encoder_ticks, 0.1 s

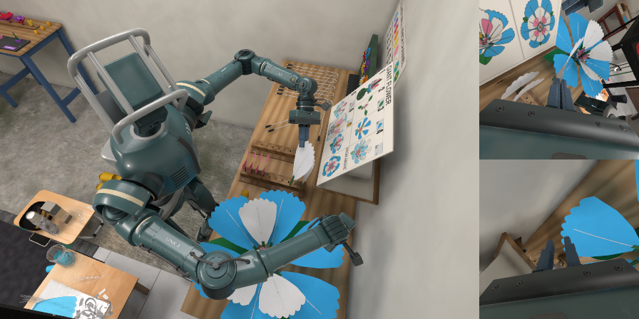R joints 96 20 -99 61 -75 60 71, 645 -57 1044, 27 38 -89, -47 -75 -46, 20. L joints 91 68 -85 99 -51 65 -22, 480 219 1117, 15 -73 -67, -76 -51 39, 1. Torso joints 442. Base. Camera 453 -434 1877, -19 56 -81, 96 28 -3
3135,2272,924,2741,1195,2727,2858,20,3085,2821,1086,3177,1465,2782,1797,1,442,0,0,2048

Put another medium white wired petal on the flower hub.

3135,2271,925,2740,1195,2727,2858,20,3096,2791,1078,3209,1447,2706,1977,0,442,0,0,2048
